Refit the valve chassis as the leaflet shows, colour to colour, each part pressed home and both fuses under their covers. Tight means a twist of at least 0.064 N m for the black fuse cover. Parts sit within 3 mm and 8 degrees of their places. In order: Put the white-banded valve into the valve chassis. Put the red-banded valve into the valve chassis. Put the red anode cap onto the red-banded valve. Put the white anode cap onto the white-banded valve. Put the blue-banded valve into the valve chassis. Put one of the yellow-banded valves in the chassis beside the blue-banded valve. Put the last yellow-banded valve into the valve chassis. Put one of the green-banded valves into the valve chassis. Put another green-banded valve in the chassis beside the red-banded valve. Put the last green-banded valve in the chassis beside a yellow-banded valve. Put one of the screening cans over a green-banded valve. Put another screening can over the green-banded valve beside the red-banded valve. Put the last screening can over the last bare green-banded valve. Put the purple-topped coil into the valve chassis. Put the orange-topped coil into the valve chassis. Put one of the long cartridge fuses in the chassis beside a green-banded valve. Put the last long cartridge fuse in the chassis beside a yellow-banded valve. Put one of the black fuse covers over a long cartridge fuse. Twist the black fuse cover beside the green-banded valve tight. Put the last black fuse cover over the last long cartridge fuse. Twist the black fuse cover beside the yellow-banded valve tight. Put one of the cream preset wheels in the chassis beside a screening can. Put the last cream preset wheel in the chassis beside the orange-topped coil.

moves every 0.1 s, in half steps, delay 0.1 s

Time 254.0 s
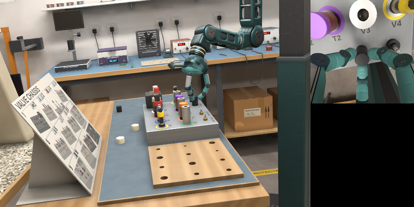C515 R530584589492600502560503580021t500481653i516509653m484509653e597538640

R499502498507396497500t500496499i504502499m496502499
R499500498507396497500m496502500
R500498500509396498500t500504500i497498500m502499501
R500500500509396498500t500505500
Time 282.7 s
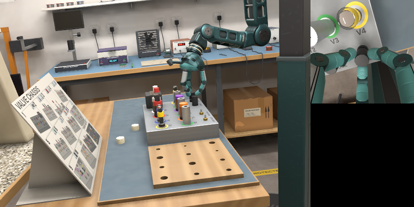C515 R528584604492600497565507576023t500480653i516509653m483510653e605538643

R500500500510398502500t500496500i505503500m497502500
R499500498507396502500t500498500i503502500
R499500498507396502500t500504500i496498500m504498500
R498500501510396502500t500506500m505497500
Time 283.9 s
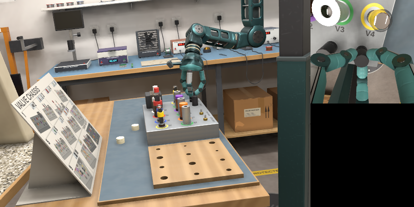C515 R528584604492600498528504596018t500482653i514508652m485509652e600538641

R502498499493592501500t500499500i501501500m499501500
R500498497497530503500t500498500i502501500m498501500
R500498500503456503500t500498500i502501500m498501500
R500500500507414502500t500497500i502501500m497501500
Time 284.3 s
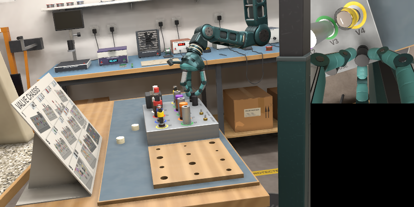C515 R528584604492600498569507572022t500480653i517510653m483510653e605538643

R499500498508400504500t500496499i503502500m496502500
R497500500508396504500
R498500501508396501500t500501500i499500500m501499500
R498500501508398501500t500505500i496497500m505497500
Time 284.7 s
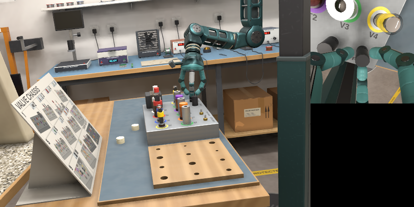C515 R528584604491600497502503600030t500476652i519511653m480512653e598538640

R498500501510398502500
R500500500506450501500t500505500i495497500m505497500
R500500500497534497500t500505500i499500500m501500500
R500500500493588495500t500503499i496498498m506497497
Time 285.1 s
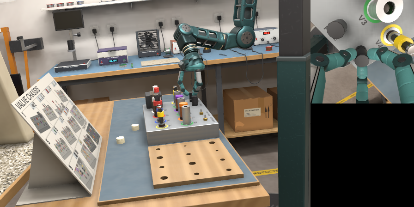C515 R528584604491600497456498590021t500481653i516509653m483510654e588538637

R501500502492602496500t500506497i491495495m512493494
R501500502492604499500t500510494i486492492m516491491
R500500500492604499500
R502498499492600499500t500505498i494497497m506496497
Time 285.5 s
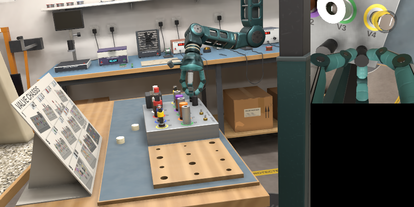C515 R528584604492600498530504595018t500482652i514508652m485509652e599538640

R502496499493596501500t500500501i501501501m499501501
R499496498493576501500t500499501i502501501m498501501
R499498498497540503500t500498500i502501500m498501500
Rt500498500i502501500m498501500
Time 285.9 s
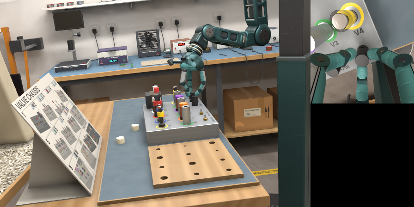C515 R528584604492600497580508559022t500481653i516509653m483510654e606538644

R500500500t500496500i503502500m497502500
R500500500500498500500i503502500m497502500
hold
Rt500499499m499500499
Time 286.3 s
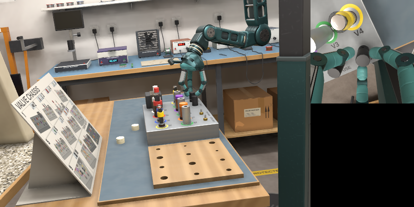C515 R528584604491600497581509558028t500477653i519511653m480511653e606538644

R501500502503482500500t500500499
R501500502506446501500
R500500500508416501500
R497500500507402502500
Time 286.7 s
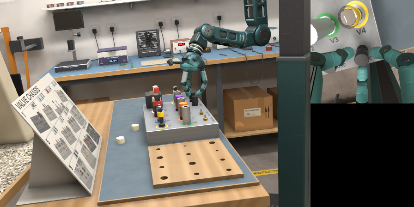C515 R529584604492600498562507578030t500477652i520512653m480512652e605538643

R497500500507398502500
R497500500508398501500
R498500501510396502500t500504500i496498500m503498500
R500500500510396502500t500505500i495497500m504498500
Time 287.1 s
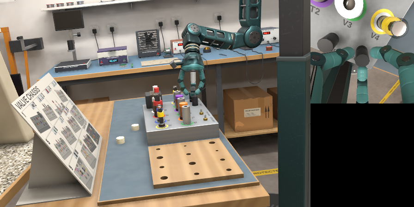C515 R528584604491600498490501600030t500477652i520512653m480512652e596538640

R500500500506422501500i495497500m504498500
R498500501500502497500t500505500i495497499m504497500
R498500501495572497500t500500501i499499499m504497500
R501500502492600496500t500503499i496498498m504498498
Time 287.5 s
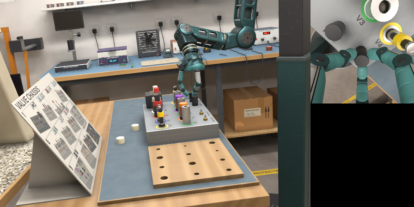C515 R528584604492600498465499594021t500481653i515509653m483510653e589538638

R503500500490604498500t500507496i491495495m509495495
R503500500492604499500t500511494i486492493m513492492
R502498499492602499500t500507497i491495496m508495496
R502498499492598499500t500501500i499499500m501499500
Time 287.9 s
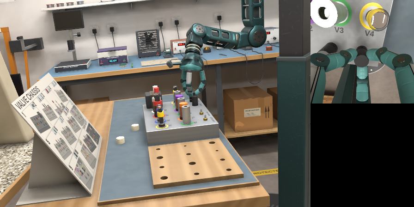C515 R528585604492600498541505591018t500482652i514508652m485509652e600538641

R502496499493584501500t500498501i502501501m499501501
R502498499498516501500t500498500i502501500m498501500
R500500500505446503500t500497500i502501500m498501500
R498500501508408504500t500497500i502501500m497502500
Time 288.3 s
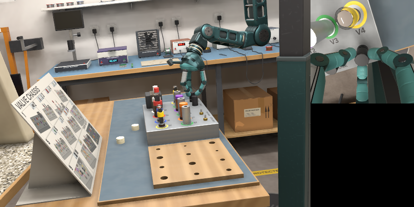C515 R528584604492600498567507574023t500479653i517510653m483510653e605538643

R499500498508398504500t500496500i504502500m496502500
R497500500508396504500t500498500
R498500501508398501500t500504500i497499500m502499500
R500498500510396500500t500507499i495497500m505497500
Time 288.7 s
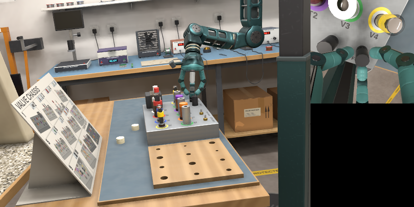C515 R528584604491600497498502600030t500476653i520511653m480512653e598538640

R500498500508402501500
R498500501503466500500t500506500i495497500m505497500
R500502500497550497500t500501500i498499499m501499500
R500500500495594497500t500505498i494497497m506496497
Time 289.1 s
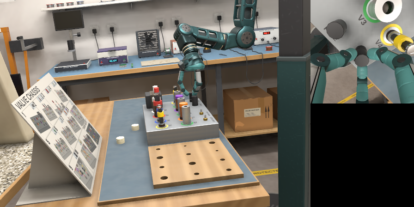C515 R528584604491600497458499591020t500482653i515509653m483510653e588538638

R501500502490604498500t500508495i489494494m512493493
R501500502490604498500t500512494i486492492m515491491
R502498499492604499500t500510495i488493493m512493493
R502498499492602499500t500504498i496497498m504497498
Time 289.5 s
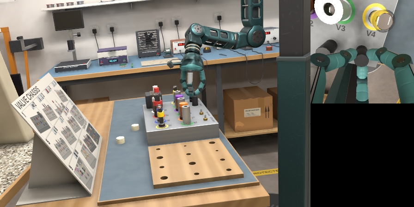C515 R528584604493600498533504594018t500482653i514508652m485509652e599538640

R500496500490598500500t500500501i501501501m499501501
R499496498494546502500t500499501i502501501m498501501
R499498498503468503500t500499500i503501500m498501500
R499500498508420504500t500498499i502501500m498501500
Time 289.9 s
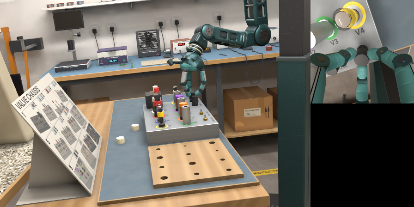C515 R528584604492600497571508570022t500480654i516509653m483510653e606538644

R499500498508402504500t500496499i504502500m496502500
R498500501510398502500
R498500501510396502500t500498500m498501500
R500500500508396501500t500506500i494497500m505497500
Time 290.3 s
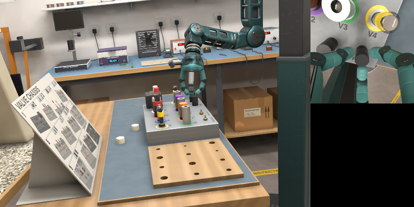C515 R528584604491600498516503599029t500476653i519511653m480511653e599538640

R500500500508396501500m505497500
R498500501506436501500t500506499i494497499m505497499
R498500501499518498500t500501500i498499499m505497500
R500500500495580497500t500505498i494496497m506497497
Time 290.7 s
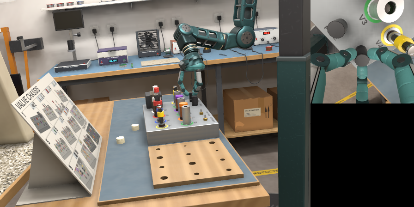C515 R528584604491600497451498587021t500481653i516509654m483510653e588538637

R501500502492602496500t500509496i490494495m510494495
R501500502490604498500t500512494i485492492m514492491
R502498499492604499500t500513494m514492492
R502498499492602499500t500507497i492495496m508495496
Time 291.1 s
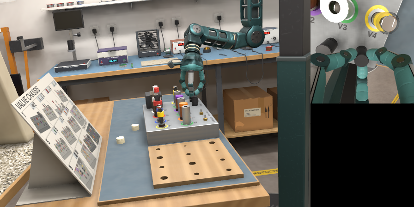C515 R528584604492600498526504596018t500482653i514508653m485509652e598538640

R502498499492598499500t500500501i499500500m501500500
R502496499493570501500t500498500i501501500m499501500
R502498499500500503500t500498500i502501500m498501500
R500500500505436503500t500498500i502501500m498501500
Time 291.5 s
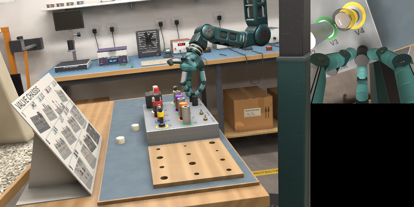C515 R528584604492600497574508567022t500480653i516509653m484510653e606538644

R497500500508406504500t500498500i502501500m497501500
R497500500510398502500t500496500i505503500m497502500
R498500501510396502500t500498500i503502500
R500498500508396501500t500505499i496498499m503498499
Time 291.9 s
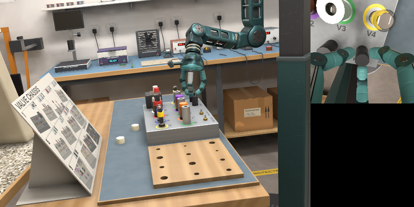C515 R528584604491600498514503599029t500476653i519511653m481511653e600538641

R500500500508398501500t500507499m505497499
R498500501508410501500t500506500m505497500
R498500501502482499500t500501500i499500500m504498500
R500500500495562497500t500503498i496498498m503498498
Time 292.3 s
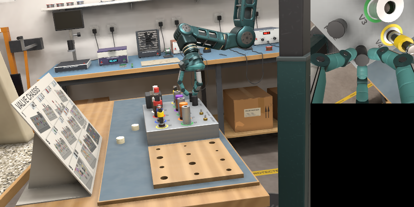C515 R528584604491600497450498587021t500481653i516509653m483510653e588538637

R501500502492598496500t500508496i492495496m508495495
R501500502490604498500t500511495i487493493m512493493
R500498500492604499500t500512495i487492493m512493493
R502498499492604499500t500509496i491495495m509495495
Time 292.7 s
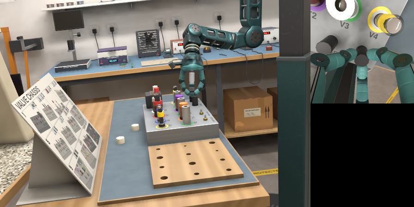C515 R528584604492600498519504598018t500482653i515508652m485509652e597538640

R502498499492600499500t500503499i497498499m503498499
R500496500493590501500t500499500i501501500m499500500
R499496498497530503500t500498500i502501500m498501500
R499498498503454503500t500498500i502501500m498501500
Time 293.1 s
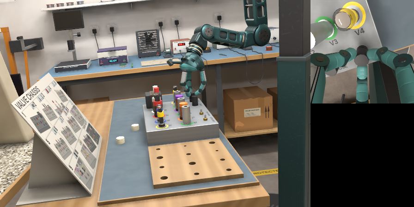C515 R528584604492600498575507565021t500480653i516509652m484509652e605538643

R500500500508412504500t500498500i502501500m498501500
R498500501510400502500t500497500i502501500
R497500500508398501500i502501500
R499500498508396501500t500501499i500500501
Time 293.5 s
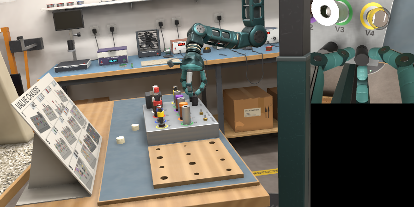C515 R528584604491600498521504598027t500477653i518511652m482511652e601538641

R500500500508396501500t500506499i497498500m503498500
R498500501508398501500t500506500i496498500
R498500501506452501500i495497500m504498500
R500500500499536498500t500499500i496498500m499500500
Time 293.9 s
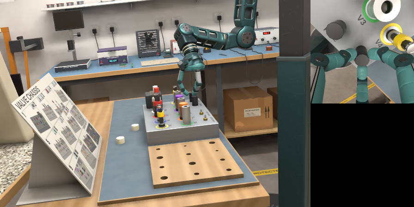C515 R528584604491600497451498587022t500481653i516509652m483510653e588538638

R501500502493588498500t500502499i499499499m502499499
R503500503490602498500t500507497i494497496m508496496
R503500503492604496500t500511496i489494494m513493494
R503500500492604496500t500512495i487492493m513492493
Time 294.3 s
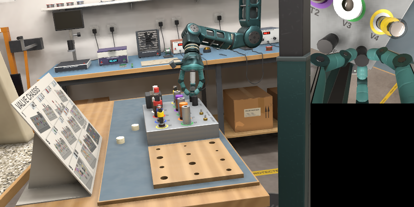C515 R528584604492600498511503599020t500482653i515509652m484509652e596538640

R503500500492602499500t500505498i494496497m506497497
R503498500492598499500t500499500i501500500m499501500
R502498499493578501500t500498500i502501500m498501500
R502498499497538503500t500498500i502501500m498501500
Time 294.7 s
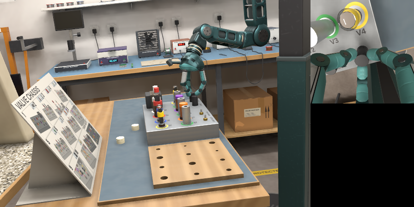C515 R528584604493600498575507566021t500481653i516509652m483510652e605538643

R500500500500510503500t500497500i502501500m498501500
R500500500500502500500t500497500i502501500m497502500
Rt500497500i503502500m498501500
hold
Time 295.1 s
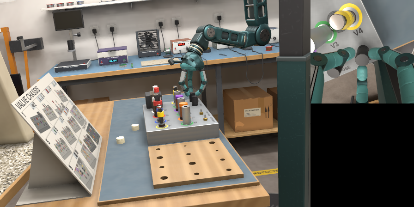C515 R528584604492600497581508558027t500478653i518510652m480511652e606538644

R500500500503482500500
R500502500506444501500
R500502500507416502500
R498500501507402502500
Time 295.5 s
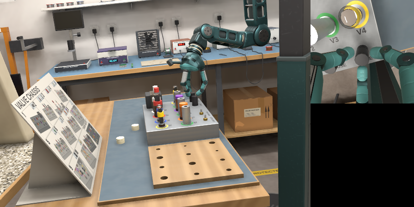C515 R528584604492600498569507572030t500476653i520512652m480512652e605538643

R498498501508398504500
R497498500508396504500
R497500500508396501500t500505500i497498500m503498500
R498500501510398500500t500506500i496498500m504498500
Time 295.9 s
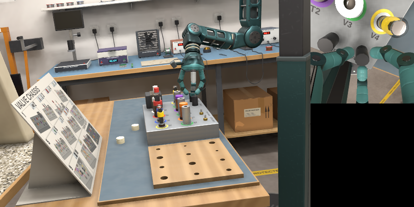C515 R528584604491600497490502599030t500477653i520512652m480512652e596538640

R500500500508422501500t500506500i496498500
R500500500502500499500i496498500m504498500
R501500502495572497500t500500499i496498500m500500501
R501500502490600498500i496498500
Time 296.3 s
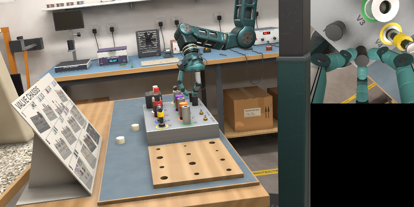C515 R528584604491600498465499594021t500481653i516509653m483510653e589538638

R501500502490604498500t500507497i494497497m507496497
R501500502490604498500t500514495i487492492m515492492
R500500500492602499500t500519492i480488487m520488488
R501500502493600498500m519489488
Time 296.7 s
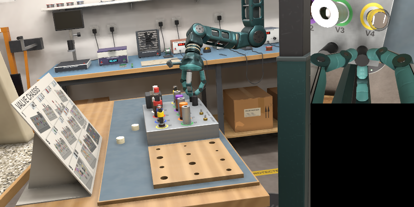C515 R528584604492600497540505591018t500483653i515508652m484509652e600538641

R503498500493590501500
R502496499494556502500
hold
hold
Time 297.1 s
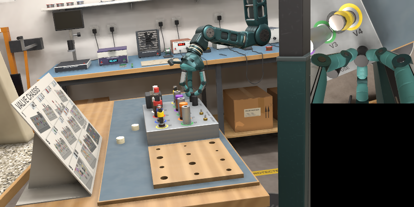C515 R528585604492600497580508559017t500482653i513508652m485509652e606538644

R499496496t500518491i484490490
Rt500514493i487492492m514491492
Rt500505498i495497498m505497498
Rt500499500i501500500m499500500
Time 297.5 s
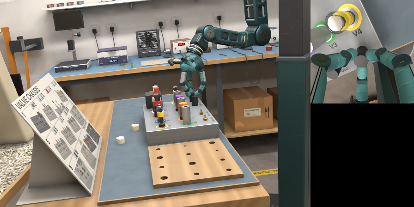C515 R528585604492600497580508559017t500482653i513508651m485509652e606538644

Rt500499500
Rt500498500i501501500m499501500
Rt500498499i501500499m499501499
Rt500494500i504502499m495503500
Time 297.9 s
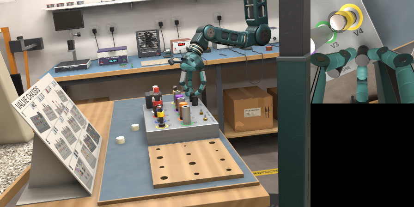C515 R528584604491600497581509559023t500480653i517510653m482510652e606538644

Rt500494499i505503499m494503500
Rt500496500i506503500m496502501
Ri503502500m499500500
R500496500502500499500t500498500i503502501m498501500
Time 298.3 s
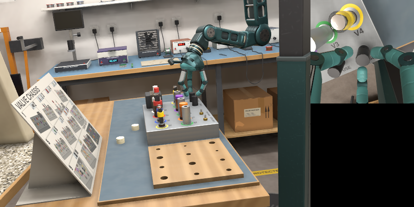C515 R528584604491600497581509558035t500474653i522513652m478513653e606538644

R500480500504500489500t500497500i503502501m498501500
R498460501505500483500
R491436505503498487500
R483418511502494496500m499501500
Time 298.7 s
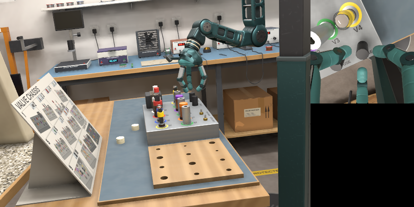C515 R528578604499600499581501559040t500471653i525514653m476514653e602538642

R469418519502498499500
R455428531502506499500
R437444543502512499500
R424460549500514500500
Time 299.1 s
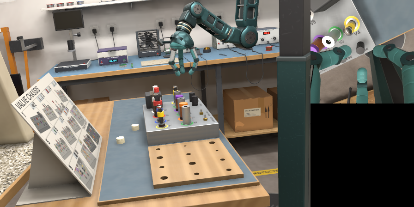C515 R522563608499600500581501559041t500471653i525514653m475514653e590538638

R415476553500512500500
R413488557502510499500
R411496559502508499500
R413498557500506500500
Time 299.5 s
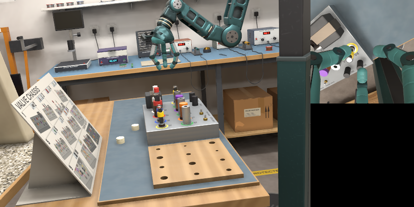C515 R501557621501600500586499550041t500471653i525514653m475514653e574535637

R416500555500506503500
R423500551500506503500
R440500540
R460498527501502502500
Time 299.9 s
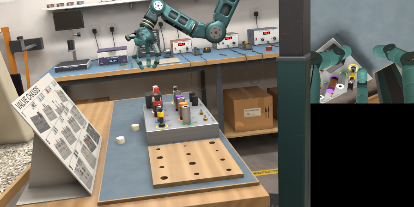C515 R484557633501600499588500547041t500471653i525514653m475514653e559529640

R480498513
hold
R502500499
hold
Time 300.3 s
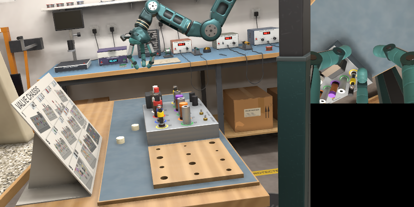C515 R480556636500600500589500546041t500471653i525514653m475514653e555527642

hold
hold
B497500498
R500500500 B491500492
B481500483
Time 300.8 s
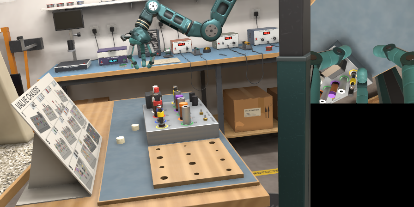C515 R480557636500600500589500546041t500471653i525514653m475514653e556527641

B471501473
B462501465
B454502458
R504498499 B447502452
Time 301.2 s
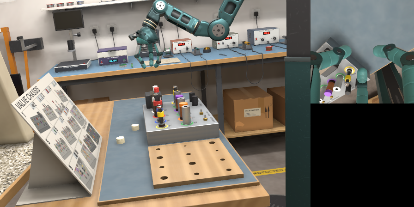C515 R490557639500600500592500539041t500471653i525514653m475514653e566527639

B440503447
B437503444
B434504441
B433504440
